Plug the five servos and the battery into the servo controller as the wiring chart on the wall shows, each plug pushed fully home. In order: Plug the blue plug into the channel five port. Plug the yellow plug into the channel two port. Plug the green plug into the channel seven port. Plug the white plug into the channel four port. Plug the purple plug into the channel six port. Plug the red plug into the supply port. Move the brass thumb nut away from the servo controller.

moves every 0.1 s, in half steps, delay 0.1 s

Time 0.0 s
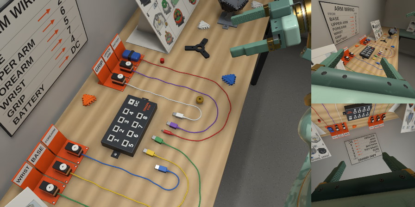C554 R538611375410542514480489403110e620634413 L464636280490524597598517506110e494679188

hold
B498500506
B493499520
R502498496 L502498496 B487498538
B483497551
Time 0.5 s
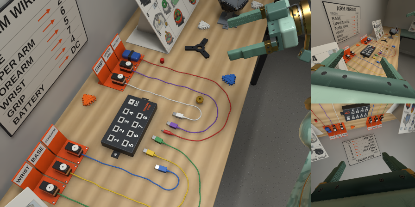C554 R535611372410542510484489402110e617634413 L466636274486524596598517510110e497679185

B481497557
B481497553
B485497543
B491499527
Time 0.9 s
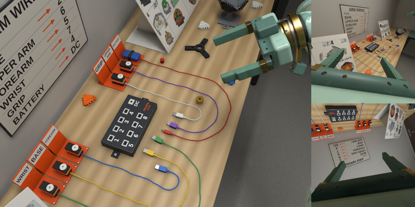C554 R527611356409542495500489401110e602634410 L474636248471524593595517525110e519679166

hold
hold
hold
R503498501
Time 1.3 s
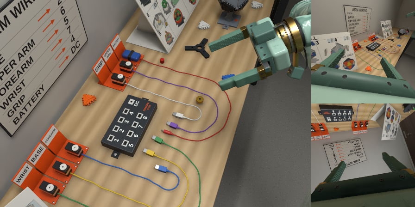C554 R526611353409542493503489401110e597634409 L476636244468524592594517528110e526679161

hold
L500500500
hold
hold
hold
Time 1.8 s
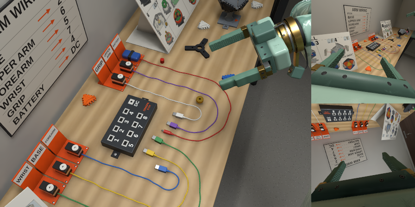C554 R526611353409542493503489401110e597634409 L476636244468524592594517528110e526679161

R504490498e504492498 L502490499e504488495
R505476497e510478497 L504476498e510470488
R505462497501500502500e515464494 L505462497501500502500e513452486
R505452497e514456493 L506450499e512440485
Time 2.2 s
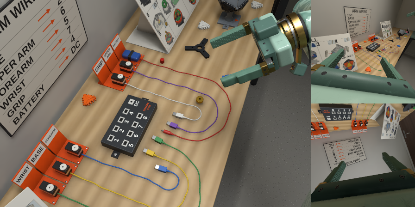C554 R526607353409541493503490401110e598632409 L476632244468524592594517528110e526676160

R504442500e512450492 L504442500e508430485
R502446499e512452492 L502448499e507434487
R500456500e512458494 L500456500e511444490
R500458500e512460494 L500458500e511446490
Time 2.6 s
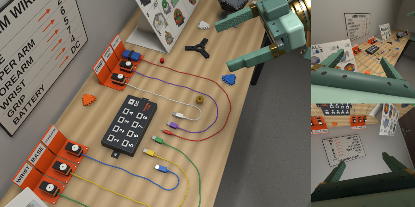C554 R527596353409541493503490401110e601621407 L477621243468524592594518528110e528662157

R500460500e512462494 L500460500e510448493
R500460500e511460494 L500460500e510446493
R500456500e510460493 L500458500e509442491
R498460501e508460494 L500460500e509444491
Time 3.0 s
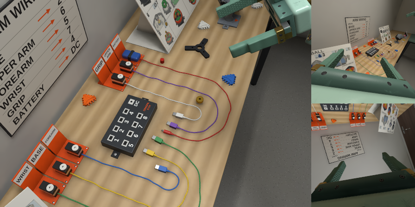C554 R526587353409541493503490401110e603612406 L477612244468524592594518528110e530650155

R498470501e512466496 L497468499e510452493
R498484501499500498500e512478498 L498482501499500498500e511464494
R498494501 L498494501e507482496
Le504496495
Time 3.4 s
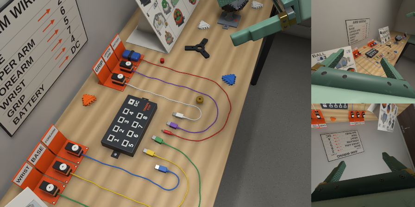C554 R526582353409542493503489401110e605605405 L476607244469524592594517528110e533639153

hold
hold
hold
hold
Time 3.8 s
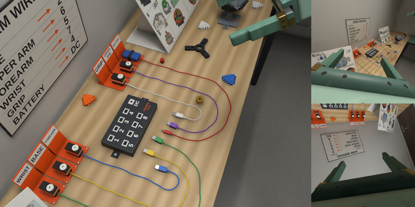C554 R526582353409542493503489401110e605605405 L476607244468524592594517528110e533639153

R500502496500496500500
R497504486503492501500
R494506476503486501500e496504500
R492512463504478498500e496502500
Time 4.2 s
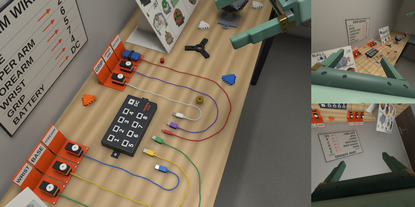C554 R525582351410542489508491401110e605606404 L476607244468524592594517528110e533639153

R491514453504472500500e493504499
R491514444503466501500e488510499
R495516433499460503500e486516498
R496516423496454505500e482516496
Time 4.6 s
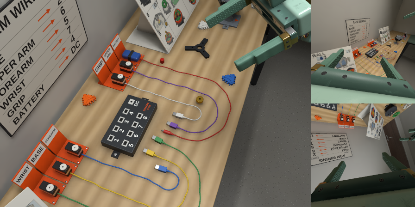C554 R523586340414542470530493405110e603607404 L476607244468524592594517528110e533638153

R501512416492452506500e482514496
R507504413487450509500e479518495
R512496410481450512500e478524496
R514488414473450514500e479524495
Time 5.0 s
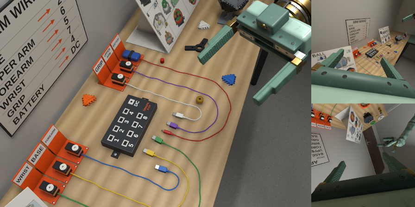C554 R523588320431533436565489425110e597611403 L476607244468524592594517528110e533639153

R515476420464454517500e478526493
R512466433457462518500e478530491
R505456448450470517500e478532491
R493450465443480516500e476532488
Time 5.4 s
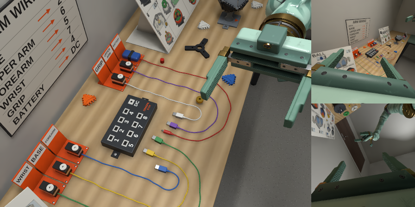C554 R525581305451502413585481452110e592616401 L476607244468524592594517528110e533638153

R477452485440492511500e476536488
R456458507440506506500e474538484
R438474528441518499500
R423496542444530493500e481540485
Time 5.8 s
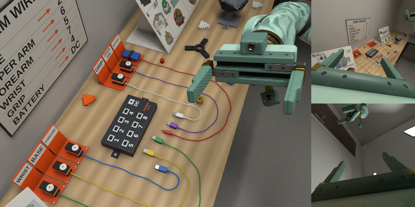C554 R516573305450464421586467461110e587624398 L476607244468524592594517528110e533639153

R409522554451540485500e480538483
R398558560461550473500e481538481
R399590561473554465500e483538480
R409620559485554458500e485538481
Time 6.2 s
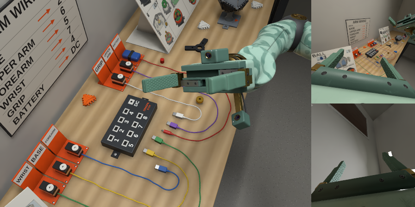C554 R498581315426454451567444451110e584630395 L476607244468524592594517528110e533639153

R422644554495554451500e485536481
R441662547505550445500e486536478
R464674539517544442500e489534479
R486678530524536438500e489534479
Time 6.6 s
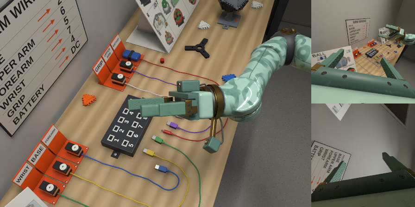C554 R483613327402485484522428434110e581638391 L476607244468524592594517528110e533638153

R505672522530528437500e489530479
R523662515534522440500e491528478
R537648510535514441500e493526479
R547632507537508445500e493524481
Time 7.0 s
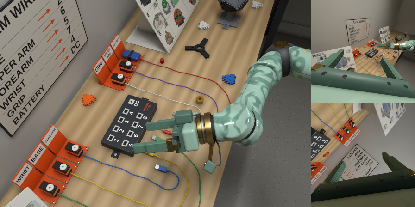C554 R486652331406534508475449418110e579646386 L476607244468524592594517528110e533638153

R550612506535502450500e493522483
R551596503532498454500e496522484
R550578501528494458500e497518486
R545562499523494466500e498514488
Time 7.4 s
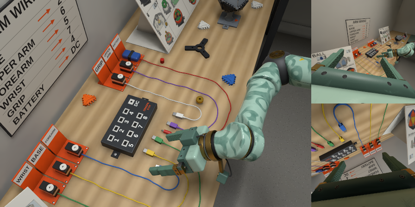C554 R496672332421558518463478410110e578650383 L476607244468524592594517528110e533639153

R538550500519494472500e499512489
R530536500516494478500e498510492
R521522501511496486500
R511512499507498492500
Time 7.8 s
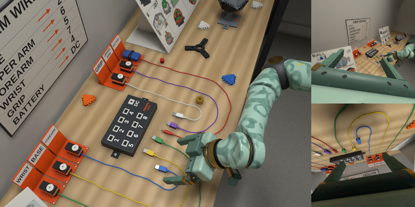C554 R503682332433570524466498406110e578653381 L476607244468524592594517528110e533639153

hold
R502500499
hold
hold
R491512505500500500460
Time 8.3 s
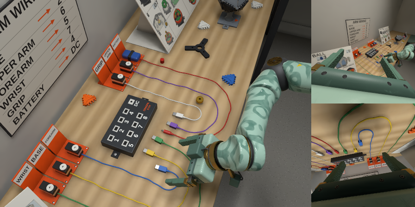C554 R504683332434571524466500406110e578653380 L476607244468524592594517528110e533639153

R482528509500500500460
R480536510500500500460
R480536510500500500460
R482538509500500500460
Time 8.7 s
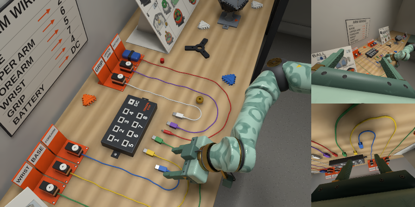C554 R500689334434571525466500406051e578654380 L476607244468524592594517528110e533639153

R484540508498500501486
R486542507
R488540506
R490536503
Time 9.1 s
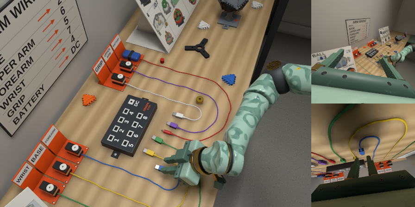C554 R496698336434571524466500406022e578655379 L476607244468524592594517528110e533639153

R494530501
R498518501
hold
hold
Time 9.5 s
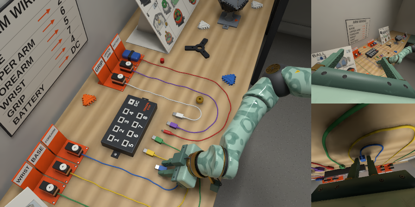C554 R495704336433571524466500406022e579657378 L476607244468524592594517528110e533639153

hold
hold
hold
R500498500500500500478
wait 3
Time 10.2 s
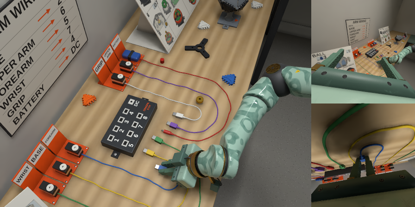C554 R495704336434571524466500406014e578657378 L476607244468524592594517528110e533639153

R502496499
R500488500
R499476503496504502500
R496462505487514505500
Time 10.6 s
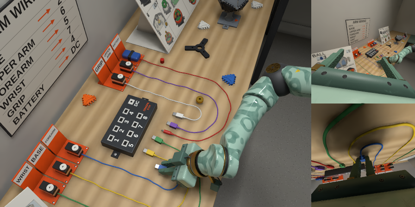C554 R495701337433571524465498406014e578656378 L476607244468524592594517528110e533639153

R492456506473530509500
R487456509456550516500
R483458511443564521500
R481462515438570523500
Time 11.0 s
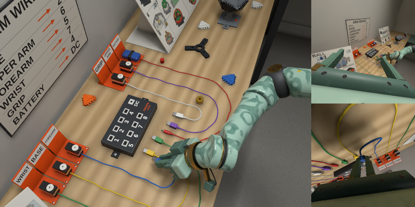C554 R493693338434571524442472423014e579657378 L476607244468524592594517528110e533639153

R476466519436572524500
R472468519436574524500
R468472521437574526500
R467476524437574526500
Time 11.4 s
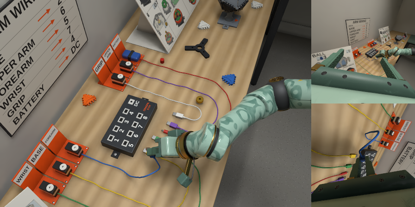C554 R486685342434571525426433494014e579665369 L476607244468524592594517528110e533639153

R466480526435572527500
R466484526435572527500e490518458
R464490526435574527500e486516455
R464494526437572526500
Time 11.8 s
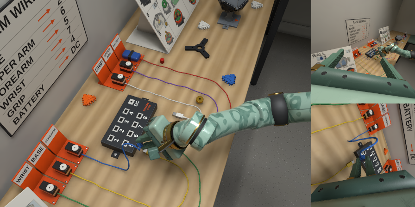C554 R479682348434571526455436562014e577670360 L476607244468524592594517528110e533639153

R464502526437572526500
R464508526436574529500
R466514522440570527500
R473522518443564525500
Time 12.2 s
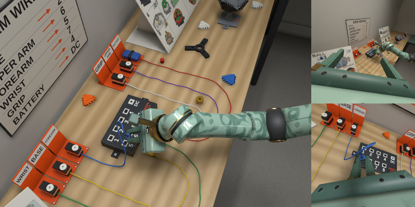C554 R471684353435571527510472596014e574672348 L476607244468524592594517528110e533639153

R482524514455552521500
R490524507472536515500
R495518503484520508500
R498512501
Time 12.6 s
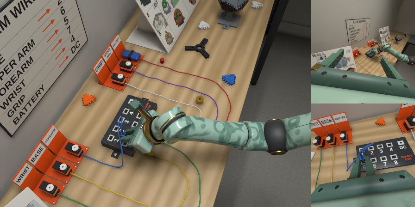C554 R468689355435571528538498593014e573674343 L476607244468524592594517528110e533639153

R500506500
hold
R500498500
hold
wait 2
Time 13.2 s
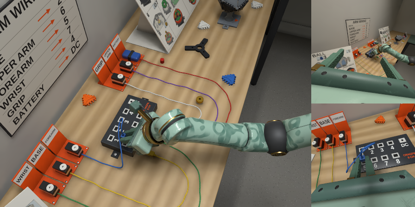C554 R468690355435570528539500592014e573674342 L476607244468524592594517528110e533639153

hold
hold
hold
R502498499
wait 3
R501504497
R502508495
R501512497498500501500
R502512499
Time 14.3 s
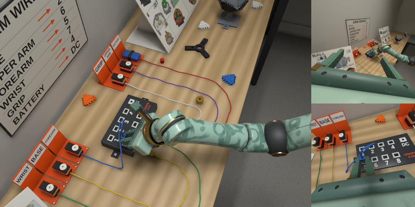C554 R468691355435570528539500592014e574674342 L476607244468524592594517528110e533639153

R502512499
R500512500
hold
R502506499
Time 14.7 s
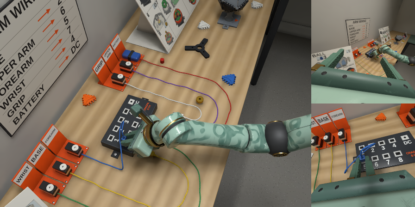C554 R468693355434570528539501592014e574675342 L476607244468524592594517528110e533639153

hold
hold
R500510500
R500518500e502498508
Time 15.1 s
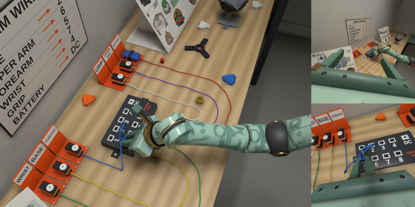C554 R468693355434570528539501592014e575675342 L476607244468524592594517528110e533639153

R500520500
R498524501
R498524501
hold
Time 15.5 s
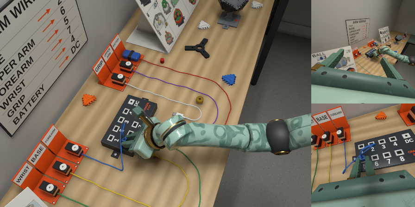C554 R468696355434569528539501592014e575675343 L476607244468524592594517528110e533639153

R500510500
R500502500
R500498500
R502496499
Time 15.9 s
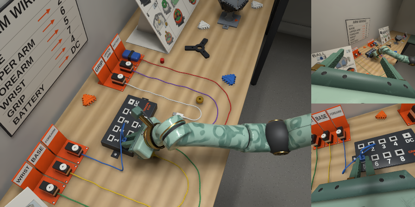C554 R468696355434570528539500592014e575675343 L476607244468524592594517528110e533639153

hold
R502498499
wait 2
R502498499500500500510
R502498499500500500508
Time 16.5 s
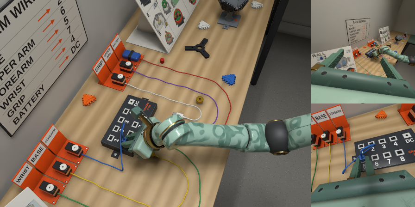C554 R468695355434570528539500592024e575675343 L476607244468524592594517528110e533639153

hold
hold
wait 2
R506494499
R514490497
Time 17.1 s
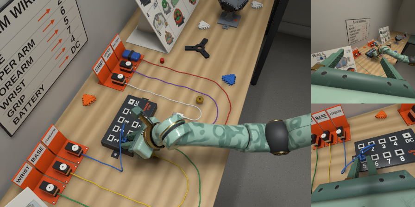C554 R468695355434570527539500592022e575675343 L476607244468524592594517528110e533639153

R523482497
R530476498502498499500
R535474498510492497500
R535474498519480493500
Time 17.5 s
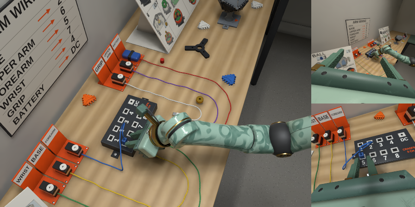C554 R473691354434570527538499593022e579677343 L476607244469524592595517528110e533639153

R535474498535462484500
R535474498552446478500
R535474498560436473500e513486565
R535474498564432471500
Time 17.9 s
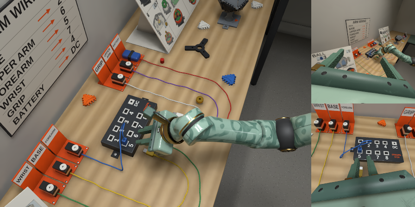C554 R480686353434570528512474596022e582678348 L476607244469524592595517528110e533639153

R534476496566430470500
R535476493566430470500
R536484486566430470500
R536492482566430470500
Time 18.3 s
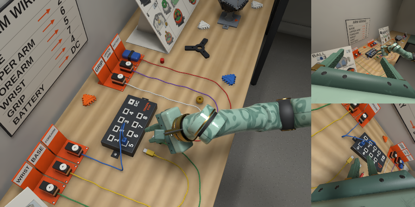C554 R489681352435570529454433558022e585672365 L476607244469524592595517528110e533639153

R529506478565430469500
R521522476565432469500
R513532477563432470500
R507538483563430470500
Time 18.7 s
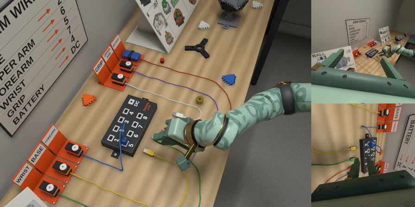C554 R494683347436570531425435491022e585666373 L476607244468524592594517528110e533639153

R503538489562430468500
R502536495562432468500
R499532498558436472500
R499524498550442474500
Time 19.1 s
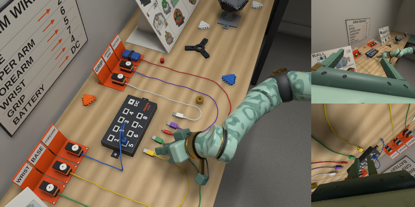C554 R495692345437571532434473430022e581658378 L476607244468524592594517528110e533639153

R500516500537458481500
R502508499523474488500
R502504499511488494500
hold
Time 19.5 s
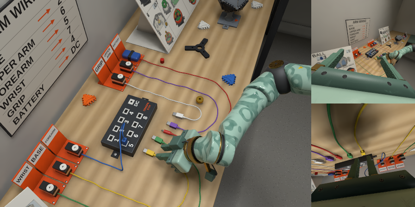C554 R494695345437571532455500411022e580655380 L476607244468524592594517528110e533639153

hold
hold
R488508506
R475518513
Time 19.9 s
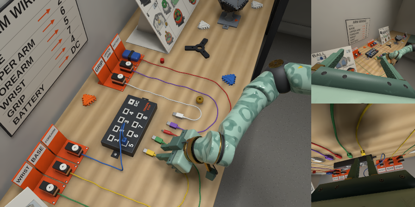C554 R494695346437571532455500411022e580655380 L476607244468524592594517528110e533639153

R468524517
R470528516
R475528513498500501500
R483524507
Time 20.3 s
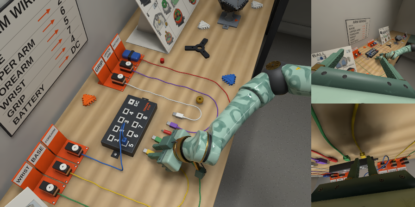C554 R487701349437571532455500411022e577655378 L476607244468524592594517528110e533639153

R493514504
R500504500
hold
hold
hold
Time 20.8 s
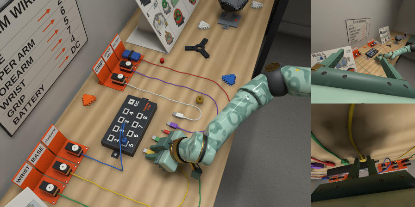C554 R486704350437571532455500411022e577655377 L476607244468524592594517528110e533639153

R500498500500500500478
hold
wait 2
R502494499
R500486500
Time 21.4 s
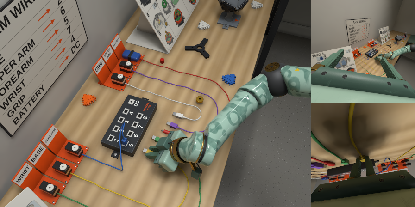C554 R486703350437571532455500411014e577655378 L476607244468524592594517528110e533639153

R499474503496504502500
R497462504488514506500
R494454505475528513500
R490454507458546519500
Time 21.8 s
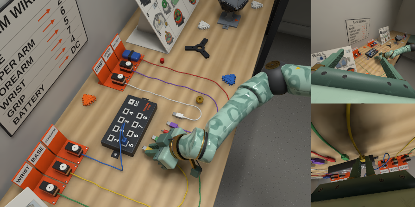C554 R485697350437571531449492415014e577654378 L476607244468524592594517528110e533639153

R485454510446560526500
R482456514440566529500e500516487
R479458516439568530500
R473462518437570530500
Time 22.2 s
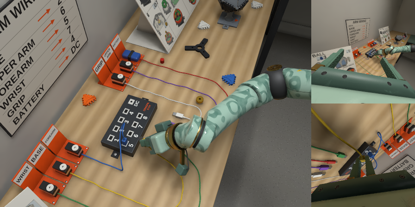C554 R482688352437571530426456449014e577657376 L476607244468524592594517528110e533639153

R471466522437570530500
R469472523439570530500
R465478525439570530500
R462482527437570530500
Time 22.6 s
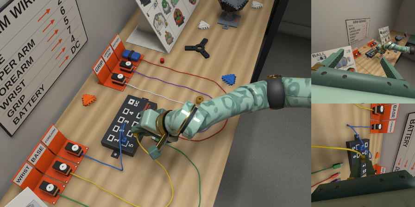C554 R476681357436571529430430517014e575661370 L476607244468524592594517528110e533639153

R462490527437568530500
R463498528439568530500
R462506527437570530500
R465516525436570529500
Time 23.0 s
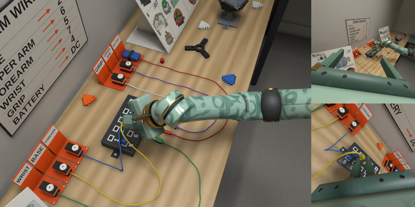C554 R467679363435571529477446581014e570665359 L476607244468524592594517528110e533639153

R470526520440566527500
R479532516446560526500e492506471
R487532509455550521500
R494528505470534516500
